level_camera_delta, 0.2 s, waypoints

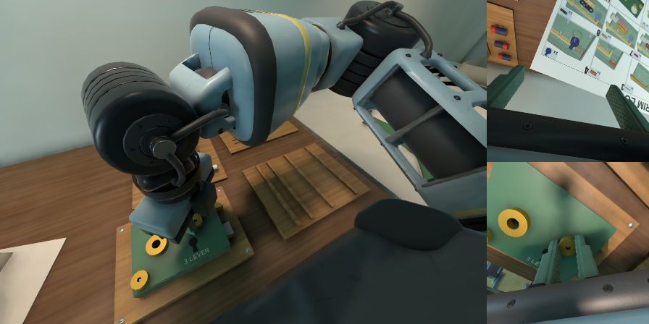R -85 282 118, -2 100 1, 27 0 96, 20. L -376 21 -3, -19 91 37, -89 0 -45, 110. Base. Head -27 48. Camera 338, 0 74 67, 100 0 0

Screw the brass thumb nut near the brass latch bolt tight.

R500500501500501500533 L500500500499500500500 B500500500 E500500
